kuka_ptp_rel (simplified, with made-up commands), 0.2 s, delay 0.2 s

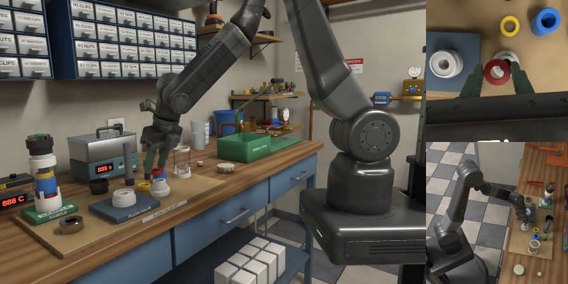R joints 0 35 98 -24 30 -129, 581 -100 103, 30 -20 -93, -53 -85 1, 42. Torso joints 499. Base. Camera 409 684 321, 1 -98 -19, -100 0 -3

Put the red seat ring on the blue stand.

PTP_REL {A1 -2.38, A2 2.39, A3 -3.70, A4 2.16, A5 0.42, A6 -5.78}
GRIP(37.7)
